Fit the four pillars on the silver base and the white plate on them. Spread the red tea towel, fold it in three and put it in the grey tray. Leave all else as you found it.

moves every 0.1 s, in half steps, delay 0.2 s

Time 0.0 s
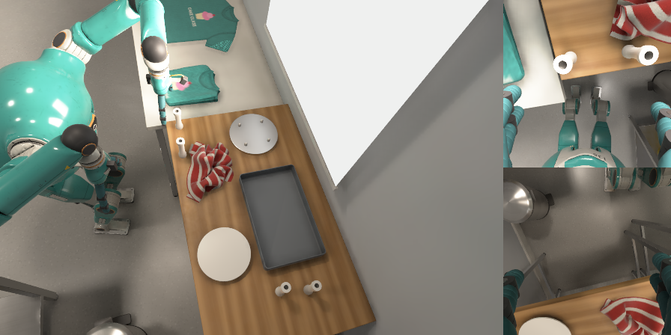C560 R419714349500600500496500600126t500425646i512574647m488574647e365671299 L447717430501600499503499400126t500575645i512426647m488426647e425672501

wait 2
R504500497502502500500
R507500495504502499500
R511500490508504499500
R516500487510506497500
R522500487512506496500e517538477
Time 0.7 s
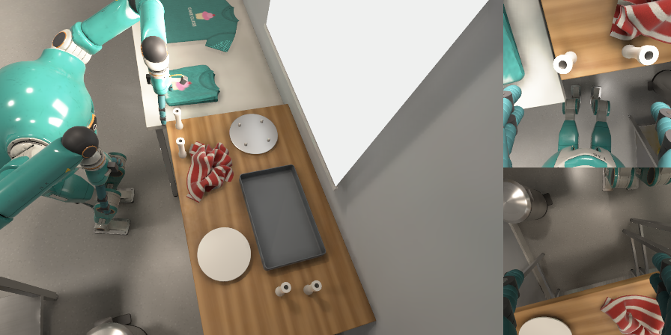C560 R421714348500600503498497600126t500425646i512574647m488574647e366673297 L447717430500600499504499400126t500575645i512426647m488426647e425672501

R527502488514506498500e527546476
R533506489516506500500e533548477
R537508492516506500500e540550480
R540512500514504502500e550550484
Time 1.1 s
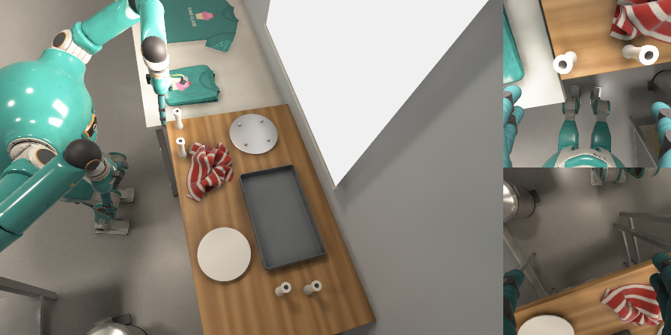C560 R425714345502599512502488599126t500425646i512574647m488574647e369680293 L447717430500600499504499400126t500575645i512426647m488426647e425672501

R546514507512502502500e561550491
R549514515510502502500e569548500
R550514525507500505500e576540509
R550510537503496506500e582526520
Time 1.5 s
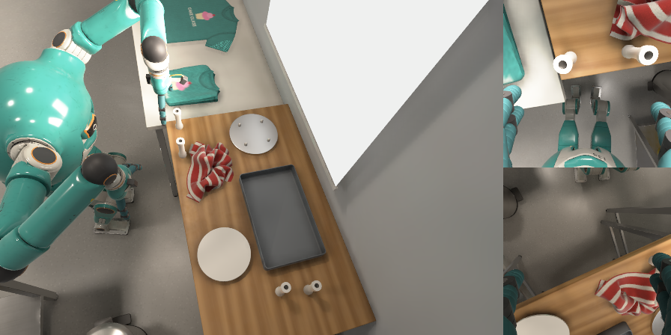C560 R435717346501597523505477597126t500425646i512574647m488574647e380691290 L447717430501600499504499400126t500575645i512426647m488426647e425671501

R549508543499494504500e579514529
R548506550496494503500e578506537
R542500554492494501500e575498543
R538498555488494500500e570488548
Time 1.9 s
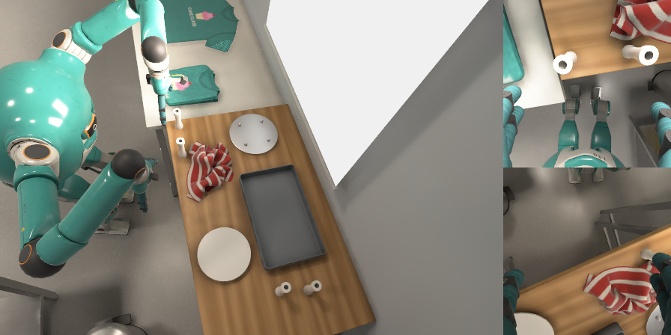C560 R445719354497597524503476597126t500425646i512574647m488574647e397697294 L447717430500600500504499400126t500575645i512426647m488426647e425672501

R533494556486494498500e562480551
R528492554486496498500e554476553
R523490547485496496500e546474552
R520490541485496494500e535474545
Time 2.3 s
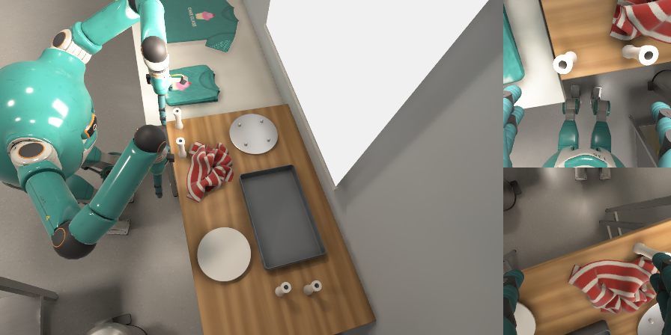C560 R454718367495599513498487599126t500425646i512574647m488574647e416694307 L447717430500600499504499400126t500575645i512426647m488426647e425672501

R515488534487498494500e526472541
R510490527489500496500e519476534
R507492521491500495500e512480525
R504496514493500497500
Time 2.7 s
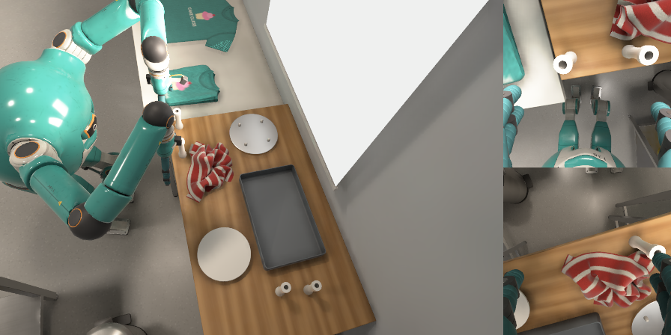C560 R458716374498600504496496600126t500425646i512574647m488574647e421689314 L447717430500600499504499400126t500575645i512426647m488426647e425672501

hold
hold
R500502502t500501500i500499500m500499500 L500502502t500499500i500501500m500501500
R501510522501500494500t500509500i500491500m500491500e499490504 L508516511t500491500i500509500m500509500
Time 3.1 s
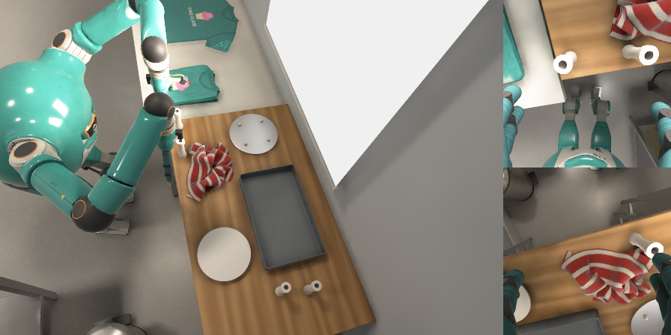C560 R459715377500600500496500600126t500425646i512574647m488574647e423687318 L447717430500600499503499400126t500575645i512426647m488426647e425672501

R500522544500500488500t500512500i500488500m500488500e502484512 L516532524t500488500i500512500m500512500
R500536569502500484500t500511500i500489500m500489500e516494526 L522548537t500489500i500511500m500511500
R500544585503500479500t500508499i500490499m500490499e525502535 L526556541t500492500i500511500m500511500
R501548589503500477500t500507500i500489500m500489500 L523550535502500502500t500493500i500511500m500511500
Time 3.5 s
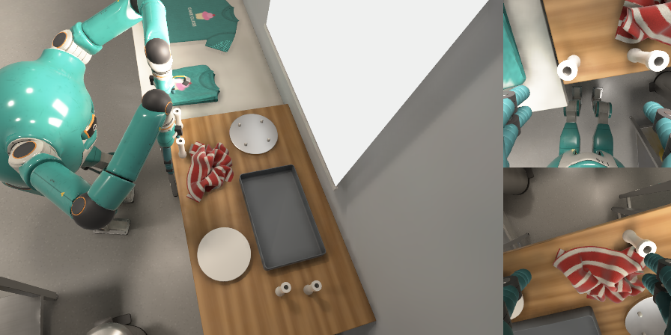C560 R459719383506600500496500600112t500435646i512564647m488564647e423685320 L449721433501600499504499400112t500565646i512436647m488436647e426674503

R502544585501500478500t500506500i500489500m500489500 L516534524t500494500i500511500m500511500
R500536569501500482500t500506500i500488500m500488500 L508518513t500494500i500511500m500511500
R499524547502500488500t500507500i500489500m500489500 Lt500494500i500511500m500511500
R499514522t500508500i500489500m500489500 Lt500493500i500511500m500511500
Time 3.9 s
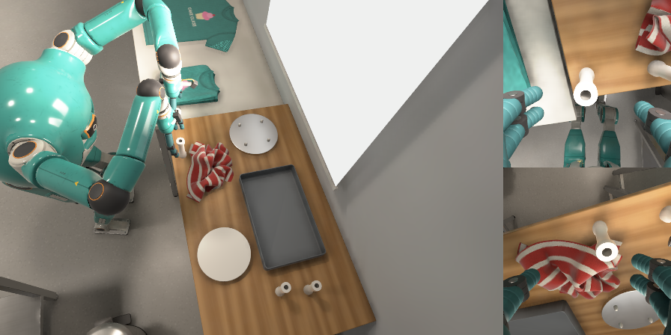C560 R460728402522598500496501600091t500443646i512551647m488551647e430686329 L453731440500600500504500400091t500557646i512448647m488448647e427679509

R501504506t500508500i500490500m500490500 Lt500492500i500511500m500511500
Rt500509500i500495500m500495500 Lt500492500i500505500m500505500
Rt500509500i500496500m500496500 Lt500491500i500504500m500504500
Rt500509500 Lt500491500
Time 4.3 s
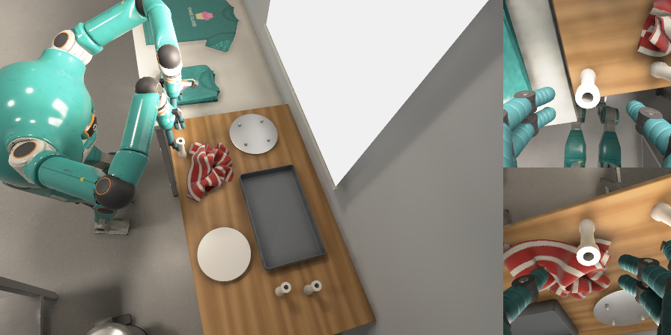C560 R460731406526597501496500600070t500452646i512538647m488539647e432687333 L453731440500600500504500400070t500548646i512461647m488461647e427680509

R500500500t500501500i500496500m500496500 Lt500501499
Rt500508499i500491499m500490499 Lt500492498i500510498m500510498
R500508500t500502500i500499500m500499500 L500506500t500494500i500505500m500505500
R498528500t500503500i500502500m500502500 L500524498t500488500i500505500m500505500
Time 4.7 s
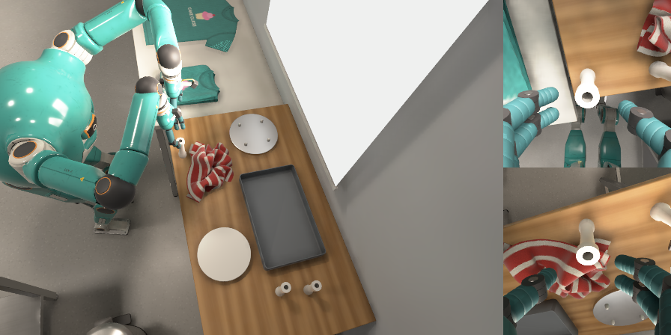C560 R460731406526597501496500600057t500460646i512534647m488534647e432687333 L453731440500600500504500400059t500541645i512465647m488465647e427679509

R498548498t500505500i500497500m500497500 L501542496t500495501i500503501m500503501
R500558498i500495500 L502550498t500495500
R502558500t500505500e505522495 L500552500t500496499i500503499m500503499
R500550500t500502500i500499500m500499500e504516497 L500544500t500498500i500501500m500501500
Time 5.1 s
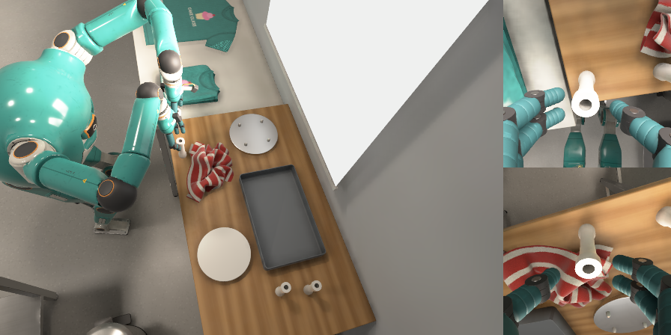C560 R459738406526597501496500600050t500465646i512532647m488532647e433689332 L454737439500600501504501400044t500532646i512470647m488470647e428682509

R500536500t500505499i500497499m500497499 L498532500t500499500m500501500
R500518500t500502500i500499500m500499500
Rt500503500i500497500m500498500
Rt500501500i500500501m500500501 L500500500
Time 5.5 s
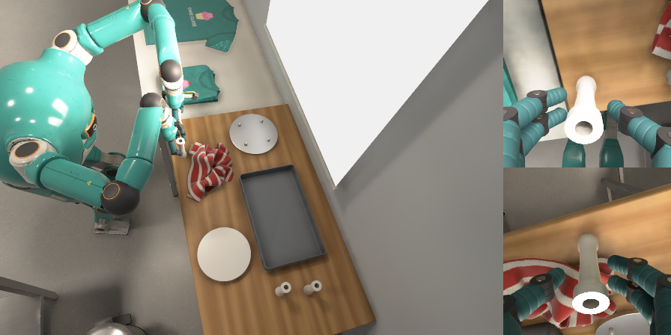C560 R460748406526597501496500600041t500470645i512528646m488528646e434694332 L453746439500600501503501400040t500529645i512472647m488472647e429686510

R500500500t500506499i500496499m500496499 Lt500493500i500507500m500507500
Rt500501500i500498500m500499500 Lt500488500i500512500m500512500
Rt500509500i500490500m500491500 Lt500488500i500512500m500512500
Rt500511501i500489501m500489501 Lt500497499i500503499m500503499
Ri500490500m500489500 Lt500489496i500509497m500509497
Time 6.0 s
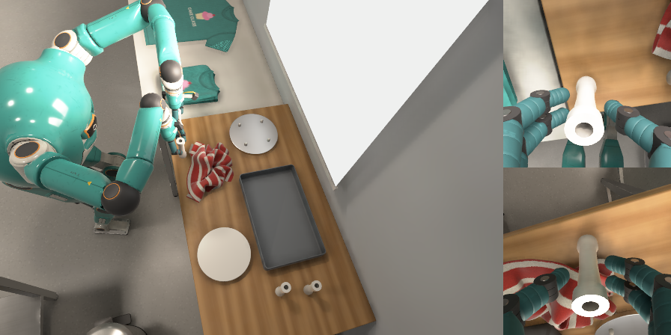C560 R460748406526597501496500600035t500474645i512525646m488526646e434694332 L454746439500600500504500400030t500524646i512476647m488477647e429686510

Rt500511496i500491497m500491497 Lt500498500i500502500m500502500
Rt500502500i500497500m500498500 Lt500489497i500509498m500509498
Rt500504499i500497499m500497499 Lt500481491i500515494m500516494
Rt500508497i500494498m500493498 Lt500477488i500518492m500519492
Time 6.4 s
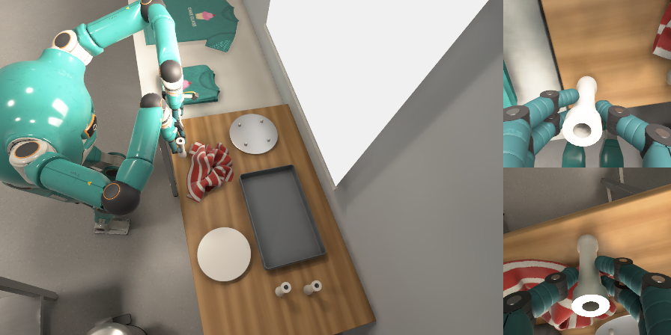C560 R460748406526597501496500600015t500484646i512515647m488516647e434694332 L454746439500600500504500400014t500516644i512484646m488485646e429686510

Rt500514494i500490496m500489496 Lt500482491i500515494m500515494
Rt500511495i500492497m500490497 Lt500484493i500513495
Rt500510496m500491497 Lt500485494i500512496m500513495
Rt500509497 Lt500486494
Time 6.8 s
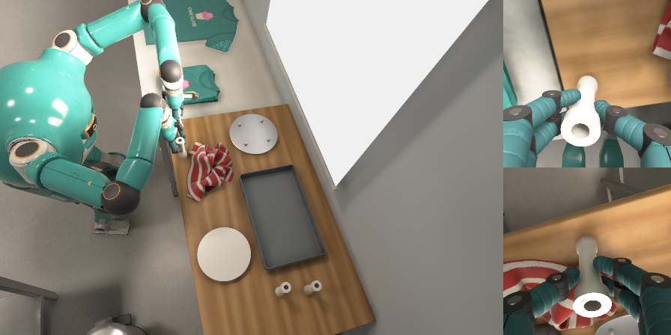C560 R460748406526597501496500600012t500486645i512514646m488516646e434694332 L454746439500600501504501400010t500514644i512486646m488486646e429686510

Ri500493498m500492497 Lt500487494i500511496m500512495
Rt500508497 Lt500488495i500510496m500511496
R500490500i500494498 L500492500t500489496i500509497m500510497
R500468500t500507497m500493498 L500474500
